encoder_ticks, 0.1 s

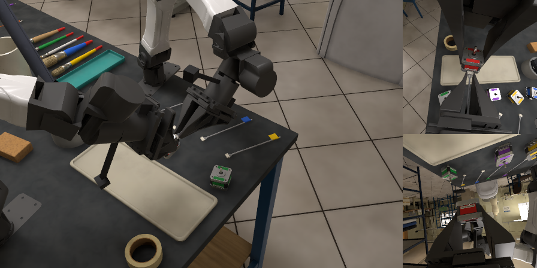R joints 33 -12 123 17 58 -23, 328 -34 1019, 26 81 -52, -95 30 -1, 42. L joints 25 19 91 64 44 96, 341 4 1024, -23 -68 -70, -94 34 -2, 13. Camera 663 -470 1581, -35 62 -70, 88 48 -2
2425,1913,3448,2240,2705,1781,42,2327,2266,3088,2772,2554,3145,13

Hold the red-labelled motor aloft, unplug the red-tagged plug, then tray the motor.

2435,1922,3436,2238,2709,1781,32,2316,2266,3080,2792,2553,3127,3
